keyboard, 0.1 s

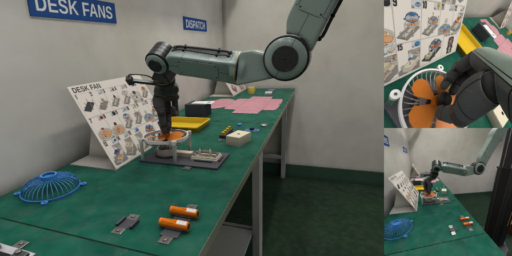R -106 247 985, 1 100 -1, -1 1 100, 32, tips 20 31 149, 31 81 150, 8 82 150, -13 49 80. Base. Camera 1156, -1 25 97, 100 6 0

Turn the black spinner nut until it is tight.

> q7
